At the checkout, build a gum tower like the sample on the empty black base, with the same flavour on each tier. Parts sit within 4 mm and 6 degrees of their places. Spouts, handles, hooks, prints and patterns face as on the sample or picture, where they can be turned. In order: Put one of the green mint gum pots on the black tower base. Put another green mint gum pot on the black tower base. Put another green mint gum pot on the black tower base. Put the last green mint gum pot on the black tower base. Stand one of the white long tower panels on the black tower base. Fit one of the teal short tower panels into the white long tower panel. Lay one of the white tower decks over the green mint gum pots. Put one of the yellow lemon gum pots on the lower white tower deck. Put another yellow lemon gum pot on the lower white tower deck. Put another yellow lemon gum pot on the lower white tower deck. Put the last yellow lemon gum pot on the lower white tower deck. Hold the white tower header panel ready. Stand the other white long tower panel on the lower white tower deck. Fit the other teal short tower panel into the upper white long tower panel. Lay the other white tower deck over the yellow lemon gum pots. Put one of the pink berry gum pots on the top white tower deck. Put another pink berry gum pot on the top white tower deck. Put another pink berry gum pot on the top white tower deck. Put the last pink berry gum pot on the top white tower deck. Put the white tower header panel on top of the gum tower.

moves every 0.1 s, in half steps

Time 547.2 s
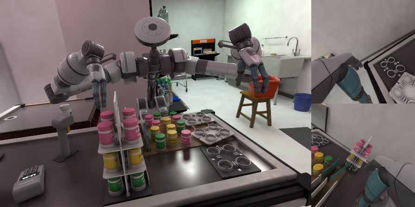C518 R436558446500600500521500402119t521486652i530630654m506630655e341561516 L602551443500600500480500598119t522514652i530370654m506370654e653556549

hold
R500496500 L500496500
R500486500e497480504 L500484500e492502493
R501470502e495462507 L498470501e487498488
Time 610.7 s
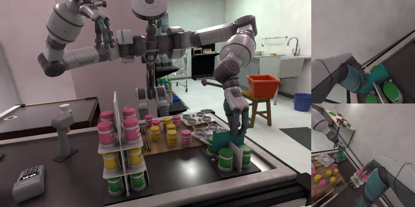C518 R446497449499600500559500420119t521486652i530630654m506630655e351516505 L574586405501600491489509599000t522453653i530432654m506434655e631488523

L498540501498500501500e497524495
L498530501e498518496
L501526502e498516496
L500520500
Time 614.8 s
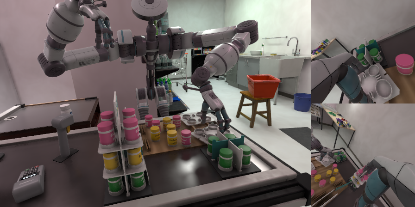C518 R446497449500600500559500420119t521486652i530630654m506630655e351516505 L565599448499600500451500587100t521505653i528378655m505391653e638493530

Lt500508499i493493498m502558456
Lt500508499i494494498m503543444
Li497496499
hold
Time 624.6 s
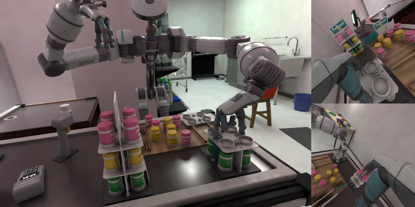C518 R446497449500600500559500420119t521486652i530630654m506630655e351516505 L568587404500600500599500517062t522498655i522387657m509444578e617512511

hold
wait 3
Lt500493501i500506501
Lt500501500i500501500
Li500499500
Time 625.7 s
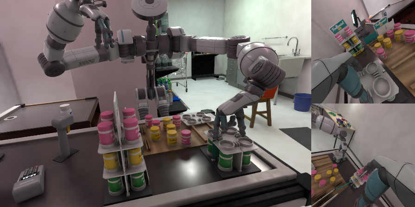C518 R446497449500600500559500420119t521486652i530630654m506630655e351516505 L568587404500600500599500517065t522500655i522385656m509444578e617512511

Lt500507498i500492498m500501507
Lt500509498i500491498m500502509
Li500493499m500502509
Lt500504499i500496499m500500507
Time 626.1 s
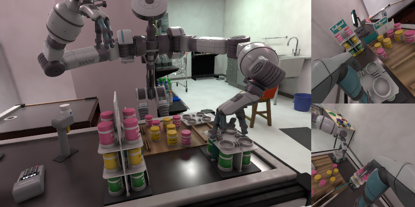C518 R446497449500600500559500420119t521486652i530630654m506630655e351516505 L568587404500600500599500517079t521510653i522374654m509447588e617512511

Lt500502499m500499505
hold
Li500498499m500500502
Lt500501500m500500501
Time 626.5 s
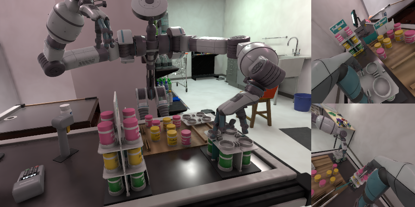C518 R446497449500600500559500420119t521486652i530630654m506630655e351516505 L568587404500600500599500517080t521511652i522376655m509446592e617512511

Li500497499
hold
hold
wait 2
L500496500
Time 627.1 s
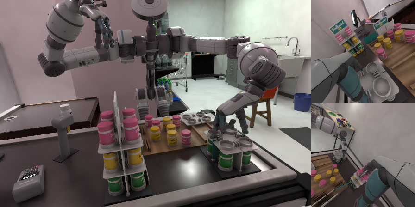C518 R446497449500600500559500420119t521486652i530630654m506630655e351516505 L568587404500600500599500517081t521512652i522375654m509446593e617512511

L500488500e500486500
L500476500
L500466500
L501470502
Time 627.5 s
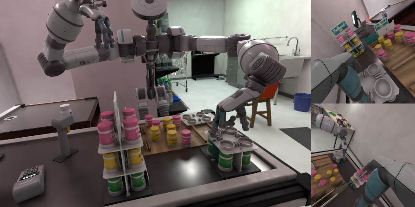C518 R446497449500600500559500420119t521486652i530630654m506630655e351515505 L568583404500600500599500517081t521512652i522375654m509446593e618509511

L500476500
L499486498
hold
hold
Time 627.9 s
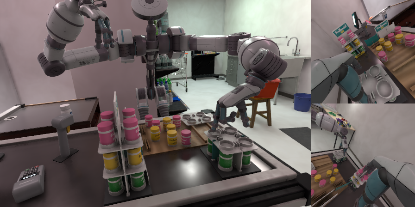C518 R446497449500600500559500420119t521486652i530630654m506630655e351515505 L568579404500600500599500517081t521512652i522375654m509446593e618507511

hold
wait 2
Li501497499m500500503
Lt500501500i503496499m499496521
Lt500502500i506496499m498473549
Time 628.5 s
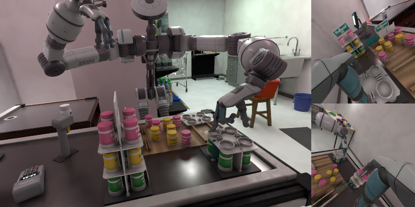C518 R446497449500600500559500420119t521486652i530630654m506630655e351515505 L568579404500600500599500517081t521512652i523375654m508446599e618507511

Li507495499m497447554
Lm499436538
Lt500501500m500455513
Lm500473501
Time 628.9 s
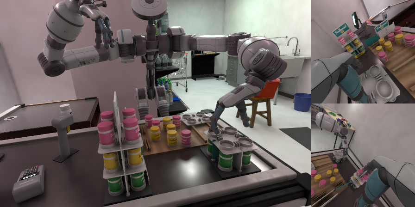C518 R446497449500600500559500420119t521486652i530630654m506630655e351515505 L568579404500600500599500517116t521514652i530373654m506382655e618507511

Lm500487499
L498500501t500498501i500501500m500501500
L492498506t500495501i500504500m500509500
L479496513500504500500t500492501i500506500m500512500
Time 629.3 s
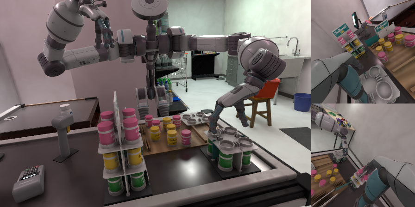C518 R446497449500600500559500420119t521486652i530630654m506630655e351515505 L567579405500600500599500517112t521511652i529379656m506379655e618507511

L455496527500516500500t500490501i500506499m500510500e498492496
L427500541500532500500t500489501m500510500e488496490
L404506555500548500500t500492499i500506499m500511500e475502481
L390508562502558499500t500495499i500507500m500511500e462506472
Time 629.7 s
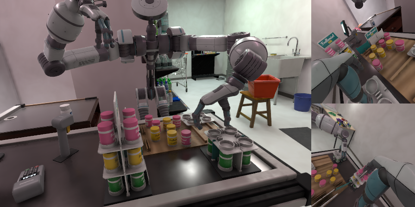C518 R446497449499600500559500420119t521486652i530630654m506630655e351515505 L554579412500600499600500497091t521499654i529385655m506390655e617507510

L384510567503562501500t500494500i500510500m500511500e452506466
L382514568503564501500t500491500i500510500m500511500e443510462
L387514565502562499500t500489500i500510500m500505500e436510461
L395520562502558499500t500490500i500510500m500505500e435512463
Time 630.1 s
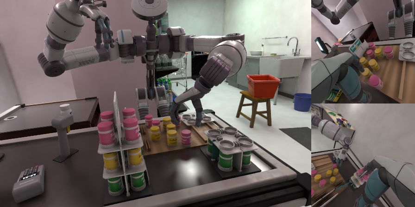C518 R446497449499600500559500420119t521486652i530630654m506630655e351516505 L527582427500600500586500449067t521488654i529399655m506403655e606508503

L412524551503546501500t500491500i500504500e443514471
L432528539503532501500t500492500i500505500
L460524522502518499500t500497500
L481522512t500501500i500501500
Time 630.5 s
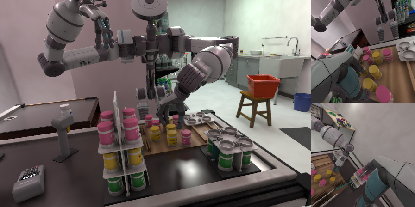C518 R446497449499600500559500420119t521486652i530630654m506630655e351515505 L515587434501600501574500432055t521480654i529405655m506405655e597511498

L496514504t500497499i500503499m500501499
L498506501t500499500i501501500m499500500
Li500501500
Lt500499500m500499500
Lt500499500
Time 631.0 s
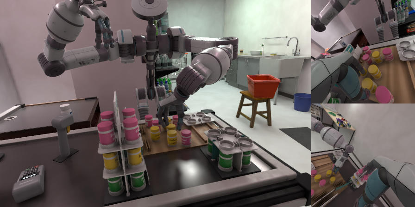C518 R446497449500600500559500420119t521486652i530630654m506630655e351515505 L515589434500600501574500433054t521480653i530406655m505406654e596512498

hold
hold
L498514501498502501500
L498530501499502503500
L499544503e496520500
